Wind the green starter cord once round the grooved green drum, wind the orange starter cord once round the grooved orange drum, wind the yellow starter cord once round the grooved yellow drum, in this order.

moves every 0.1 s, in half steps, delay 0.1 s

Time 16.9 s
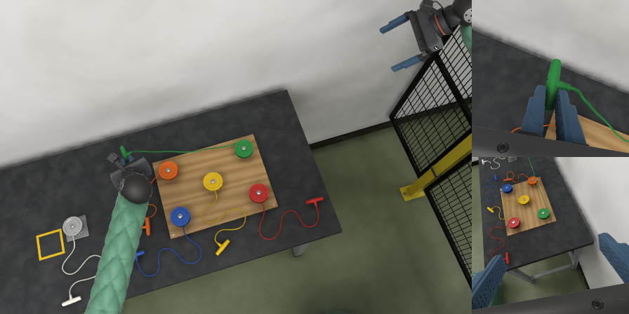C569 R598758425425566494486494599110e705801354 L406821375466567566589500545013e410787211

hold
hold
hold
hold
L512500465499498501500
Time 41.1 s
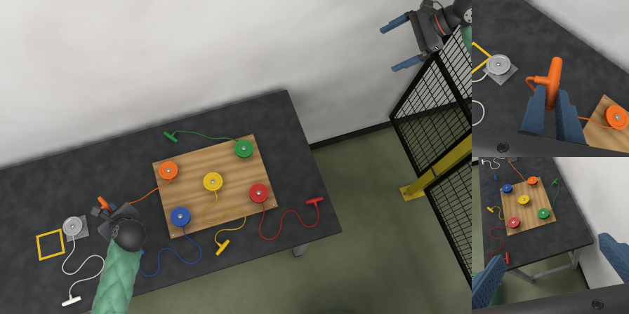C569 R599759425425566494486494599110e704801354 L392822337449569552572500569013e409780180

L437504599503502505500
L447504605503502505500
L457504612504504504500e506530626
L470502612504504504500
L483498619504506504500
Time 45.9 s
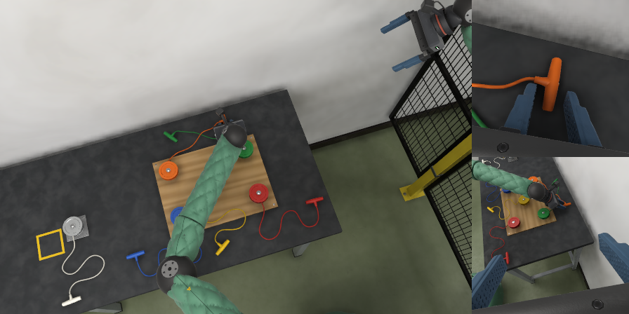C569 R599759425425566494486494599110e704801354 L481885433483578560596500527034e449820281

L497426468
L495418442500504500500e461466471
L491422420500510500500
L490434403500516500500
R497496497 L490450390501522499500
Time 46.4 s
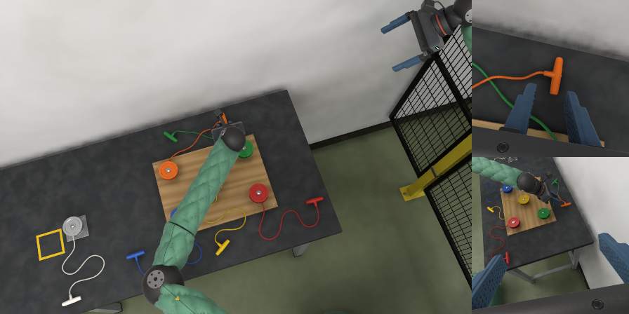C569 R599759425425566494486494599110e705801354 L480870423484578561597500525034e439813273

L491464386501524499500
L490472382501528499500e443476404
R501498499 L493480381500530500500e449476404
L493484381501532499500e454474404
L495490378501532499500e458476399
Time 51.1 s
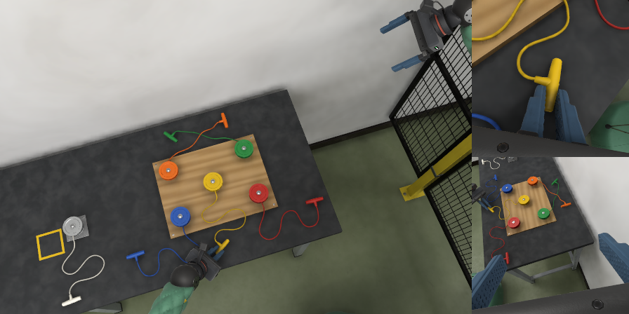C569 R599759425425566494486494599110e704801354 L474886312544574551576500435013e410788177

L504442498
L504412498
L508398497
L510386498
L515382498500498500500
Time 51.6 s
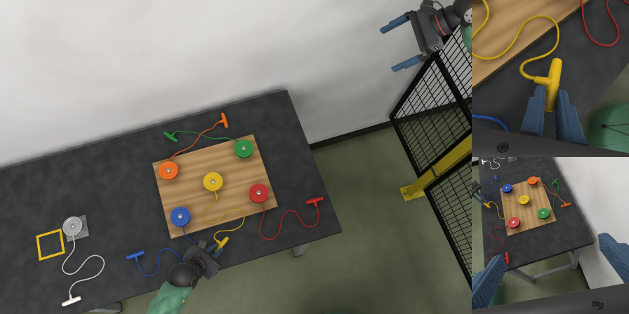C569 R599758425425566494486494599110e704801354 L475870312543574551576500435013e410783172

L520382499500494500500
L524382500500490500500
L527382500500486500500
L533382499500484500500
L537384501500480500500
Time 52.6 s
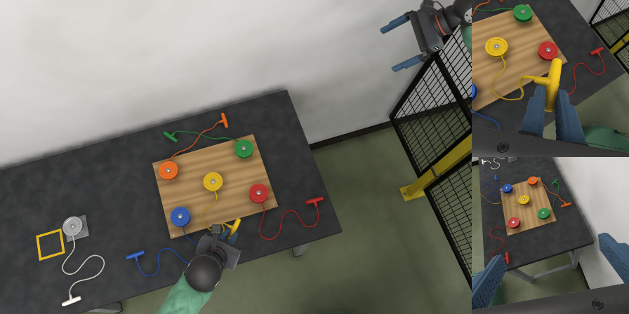C569 R599758425425566494486494599110e704801354 L490810314527575560591500459013e410776174

L566394529499470501500
L573394535499470501500
L576416543500474500500
L581426550500476500500
Re489502504 L587444556500478500500e526484685
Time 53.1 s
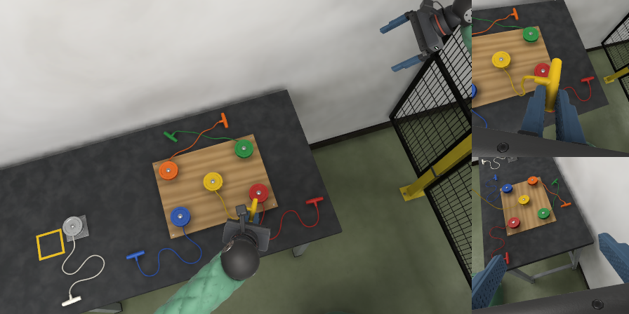C569 R599759425425566494486494599110e704801354 L507787323512576564598500482013e409775212

L593460558501480501500e538482683
L599482560503484500500e549488674
L600502559503488500500e558498661
L599520558503492500500e563508646
R501496496 L594530559504492501500e565518635
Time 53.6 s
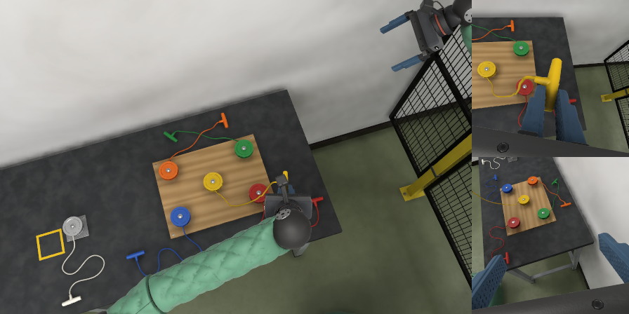C569 R599759425425566494486494599110e704801354 L528781337503576565600500496013e418771247

L586534565506494500500e565524619
Re482506505 L584540571506494500500e569528612
L572538582504494498500e567528596
L558538589503494500500
L543532599504494501500
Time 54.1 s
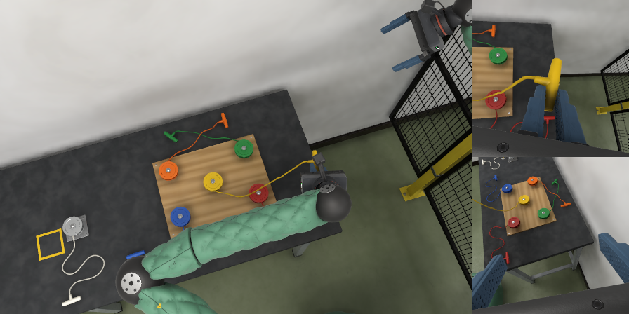C569 R599759425425566494486494599110e704802354 L550791355498574568600500502013e435775277

L532530606506496500500
L519530608506496500500e545528548
L508528609506496500500e539524540
L498528611507496501500e538522536
L490532611506496500500e537530533
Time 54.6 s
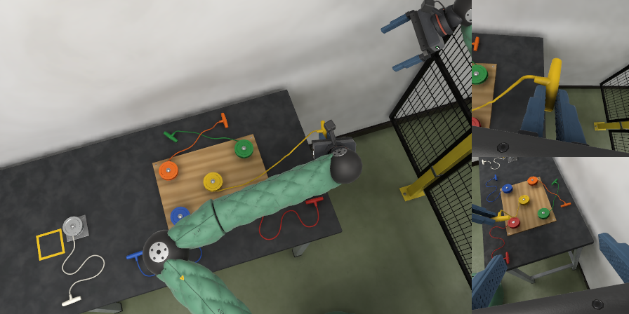C569 R599759425425566494486494599110e704802354 L559800386495571570600500507013e450781294

L481530612506496500500e533524529
L473530609506496500500
L461526610506496500500
L454522606504496501500
L440520599504496501500
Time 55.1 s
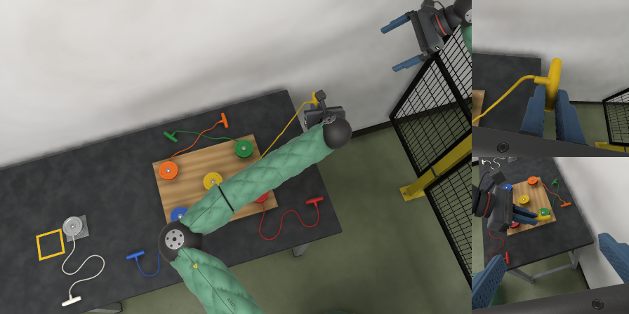C569 R599759425425566494486494599110e703802354 L553809415492569572599500511013e458786300

L426512590506494500500e516510512
R498496496 L407500578506494500500
L398484562504494501500
L399478539503496500500
L412472524503496500500
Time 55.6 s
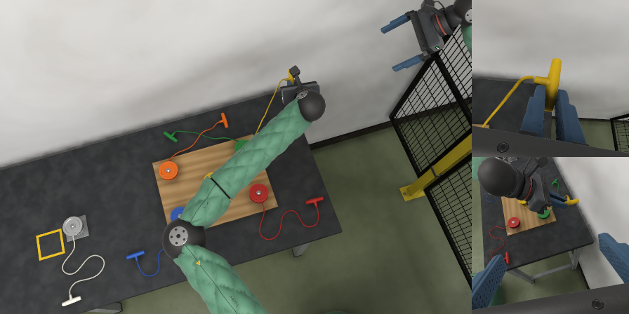C569 R599759425425566494486494599110e704802354 L534810436488567573599501516013e456785299

L445480508
hold
L497496497
hold
R500496497
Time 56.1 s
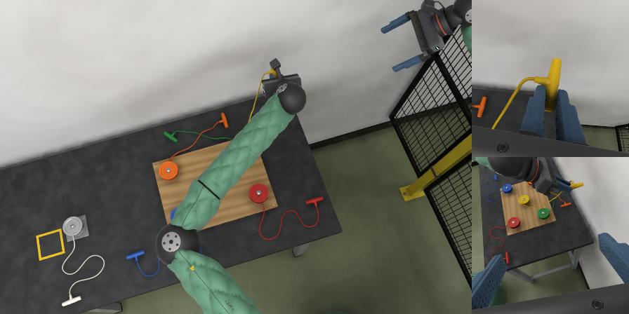C569 R599759425425566494486494599110e704802354 L525808438487566574599500517013e454785297

hold
L496496496
L493496493
R498496496
L496498496
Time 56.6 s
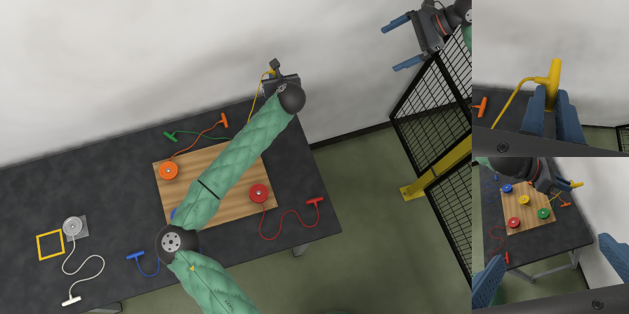C569 R599759425425566494486494599110e704802354 L524807438487566574599500517013e454785297

hold
hold
hold
hold
L467486498503498500500
L435476498503496500500
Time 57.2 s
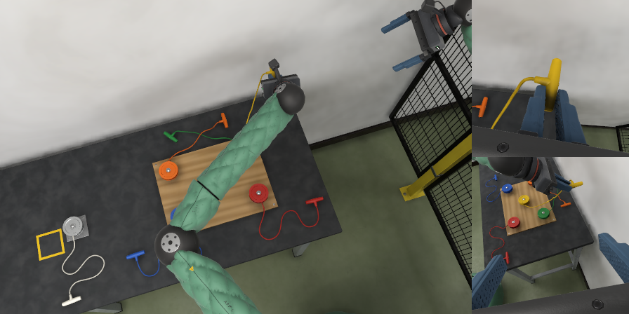C569 R600759425425566494486494599110e704802354 L522807438486566574598500518013e453785296

L406470494503494500500e476490479
L399470491501492499500
R498496496 L389472484501490501500
L384478483501490501500
L380484482501490501500
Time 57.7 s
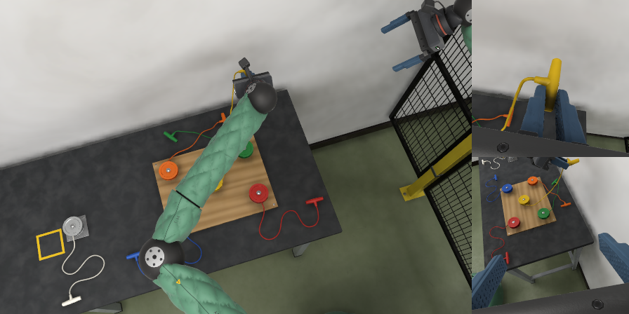C569 R599758425425566494486494599110e704801354 L496801436481565574597500525013e443782286

L381492480500490500500e472504468
L380500479500488500500e472502465
L381504475500486500500e475506468
L385508470500486500500e477508469
L382510465500486500500
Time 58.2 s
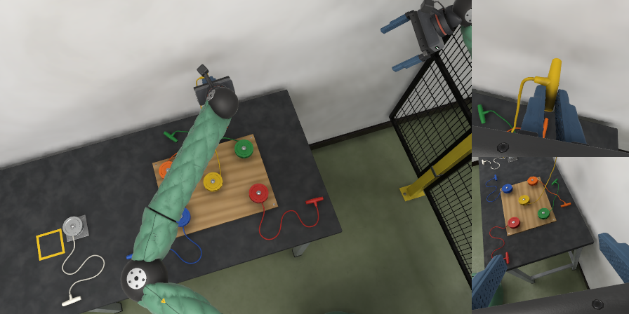C569 R599759425425566494486494599110e704801354 L468801431474565572594500534013e435782276

L383510461501486501500
L385512455501488501500
L391514452500488500500
L394518451500488500500e479510460
L398524450500490500500e481510462
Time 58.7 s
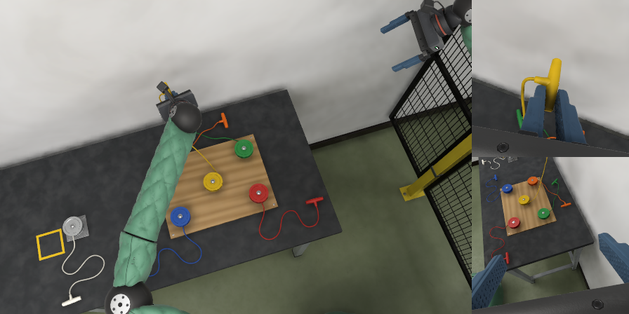C569 R599758425425566494486494599110e704802354 L436806420466564568589500545013e424784259

L396528446500490500500e480514459
L403534441500490500500e480514456
L408534435500492500500
L420530424499492499500
L431528412497492497500
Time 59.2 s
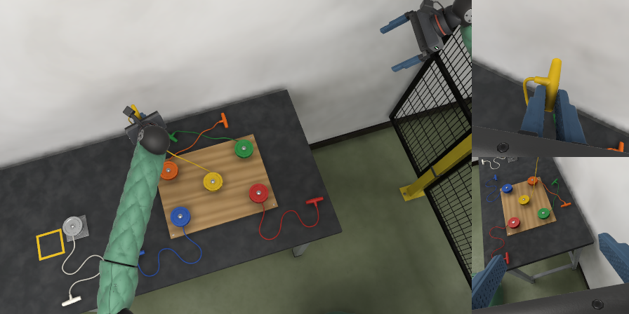C569 R599759425425566494486494599110e704802354 L413814406461565566586500551013e418785245

L450522397497492500500
L467512386497492500500
L490500382497494497500e481494419
L505496382497494497500e484486419
L521492383497494497500
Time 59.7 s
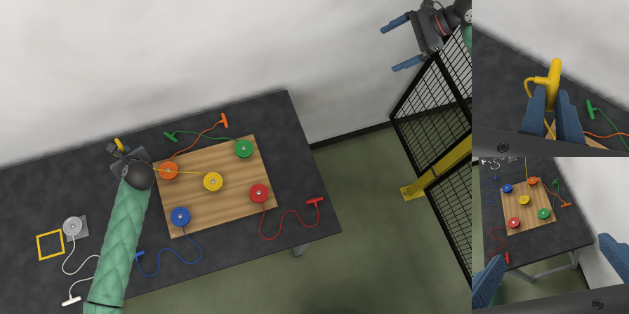C569 R599758425425566494486494599110e704802354 L403819378458566562582500557013e411786220

L531496386496494499500
L538496387496494496500
L547498387496496496500
L555500389496498496500
L563500395497498497500
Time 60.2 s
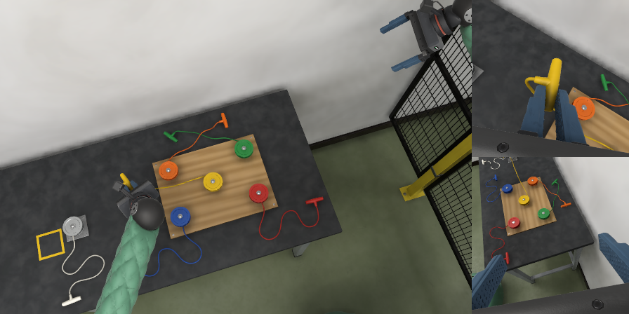C569 R599758425425566494486494599110e704802354 L411819349456569558580500561013e408782195

L570502402497498497500
L579504407494500498500
L590502416
L599498427496502496500
L606494447496504496500
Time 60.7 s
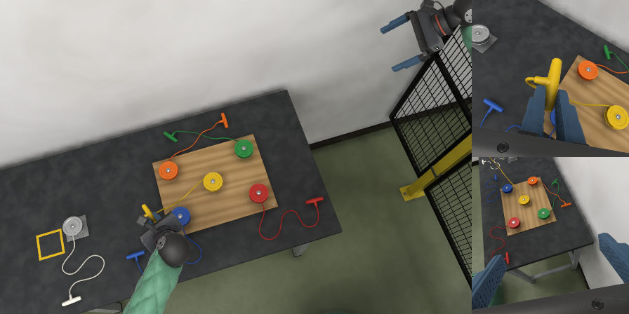C569 R599758425425566494486494599110e704802354 L433820324457571555579500561013e410778175

L615488466496506496500
L621482490497506497500e491510567
L622480509497508497500e492514594
L625484525496510499500e490516614
L624492532496514499500
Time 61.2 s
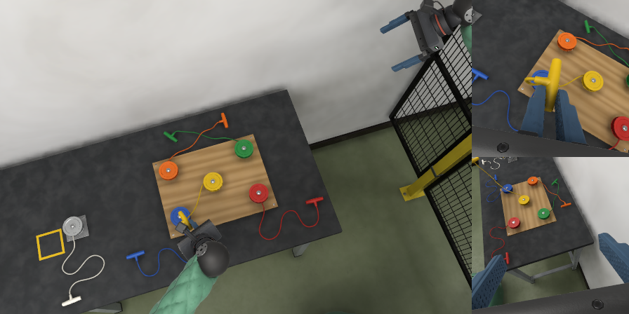C569 R599758425425566494486494599110e703801354 L459817321462574556582500557013e409779183

L621496535499518499500
L621502532499520499500
L623506533499524499500e513520621
R504496496 L619508538499528499500e514520611
L616512541501532499500e522520608
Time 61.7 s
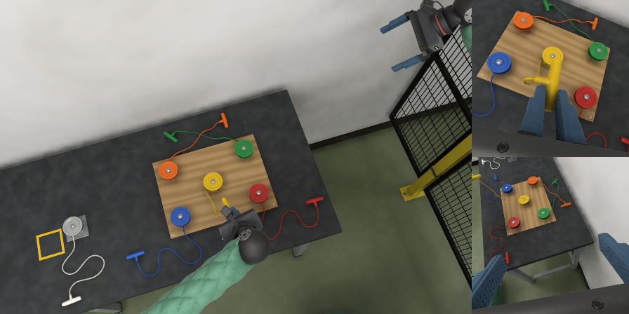C569 R599758425425566494486494599110e704802354 L489818330472575560591501542013e409784212

L618518545503534500500
L616518549503530500500
L611518550503524500500
L608524553503518500500e544528616
L603530559503514500500
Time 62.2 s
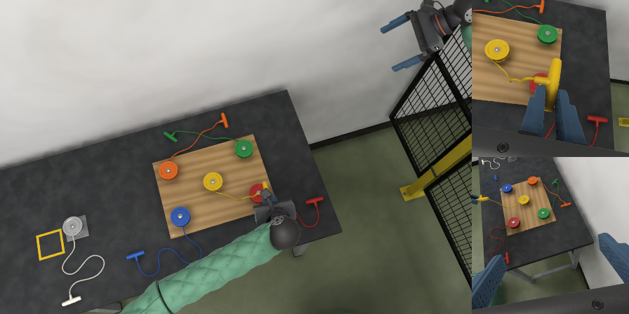C569 R599759425425566494486494599110e703802354 L518823343488574566598500518013e416790239

L588532570501510501500
L576538580500510500500
L555536594500508500500e553530585
L538534603501506499500e547520571
L521530609503506500500
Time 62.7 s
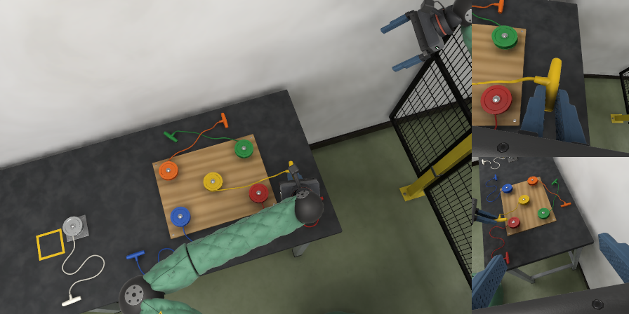C569 R599759425425566494486494599110e704802354 L537833364494575566600501509013e429797265

L507528607
L493530608500504500500
L484536606e535518539
L485552596e536522537
L493570587e541534539
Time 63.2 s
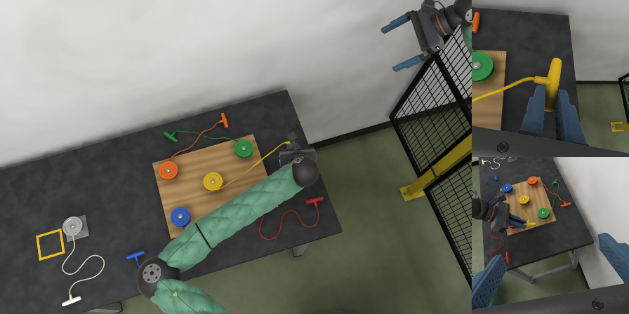C569 R599758425425566494486494599110e704801354 L538842392496575566600500506013e439801278

L500588572e543546536
L504594559
L506598545
L503592530
L497582513e526544507
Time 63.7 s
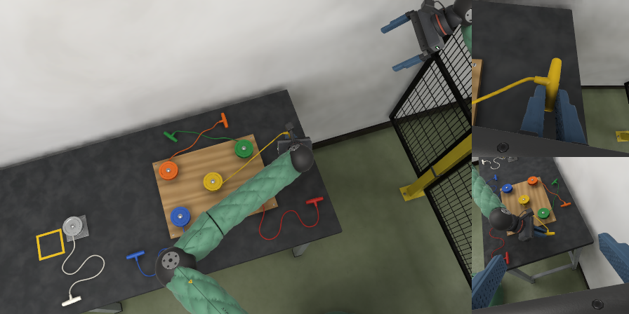C569 R599759425425566494486494599110e704801354 L540868410496575566600500506013e451814286

L489574501e516534500
L484560491e508530494
L484546488
L487534488
L491522492500502500500
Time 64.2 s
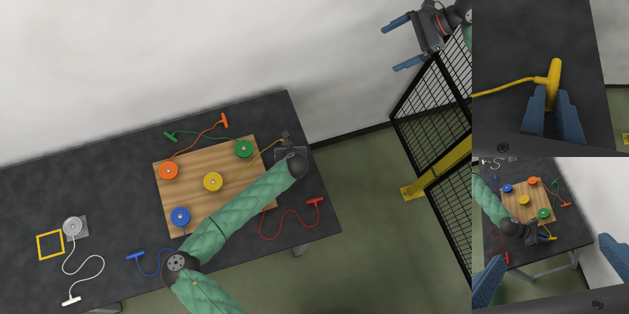C569 R599758425425566494486494599110e704801354 L537883409496574567600500506013e451820284

L496510496
hold
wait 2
L498498496500500500521
hold
hold
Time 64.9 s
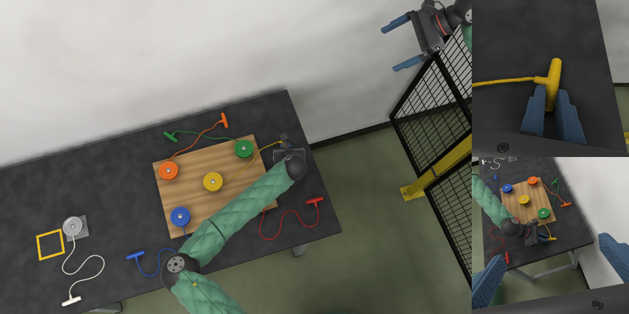C569 R599759425425566494486494599110e704801354 L537885409496574567600500505013e451821283

hold
hold
hold
L500484497
L500460497
L498432493
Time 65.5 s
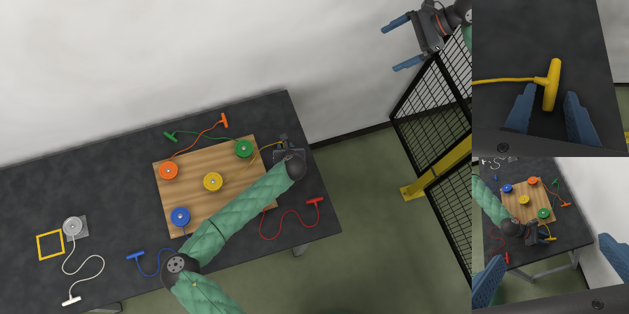C569 R599759425425566494486494599110e704801354 L537885408496575567600500505034e451821283

L499414486e491464508
L499404477e485454505
L501400472e485456502
L502400467e484460500
L501402463e484462497
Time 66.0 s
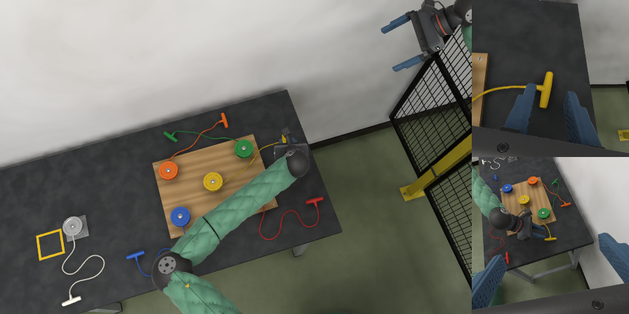C569 R599758425425566494486494599110e704801354 L537864405496574567600500505034e446811282

L500408460e486466495
L500406460e487462497
L501422466e490466499
L501430474
L500452482
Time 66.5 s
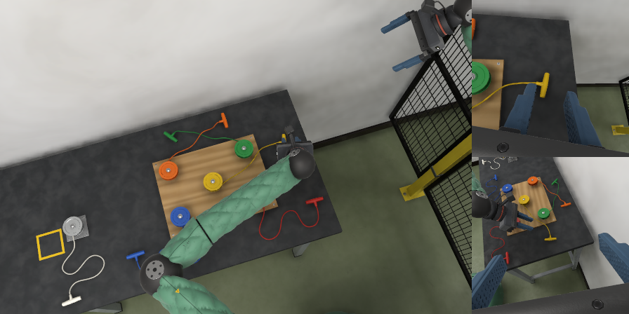C569 R599758425425566494486494599110e704801354 L537841396496574567600500505034e441801280

L499472489
hold
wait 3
L500498497
L501498499
hold
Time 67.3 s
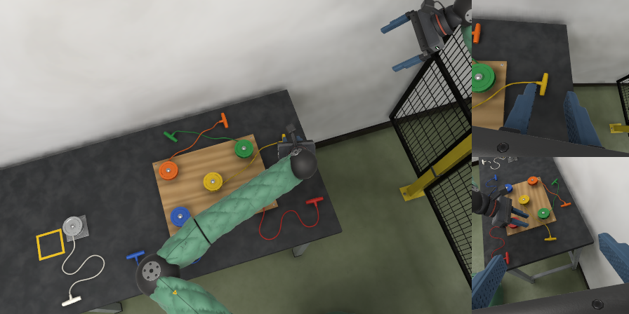C569 R599759425425566494486494599110e704801354 L538835394496574567600500505034e440798279

hold
hold
hold
hold
hold
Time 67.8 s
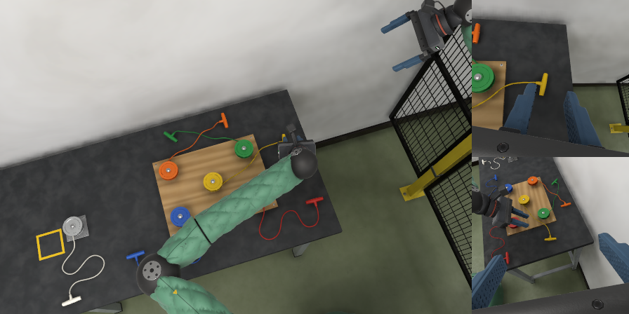C569 R599759425425566494486494599110e704801354 L538835394496575567600500505034e440798280

hold
hold
hold
hold
hold
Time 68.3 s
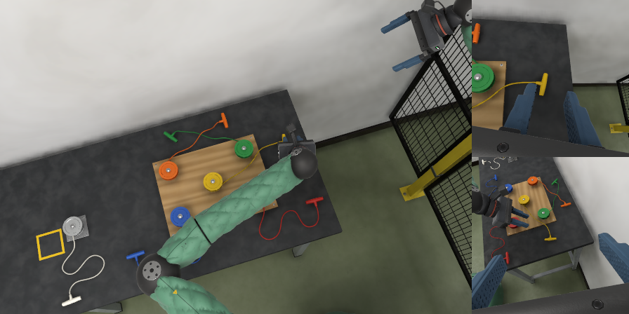C569 R599759425425566494486494599110e704801354 L538835394496575567600500505034e440798280

done
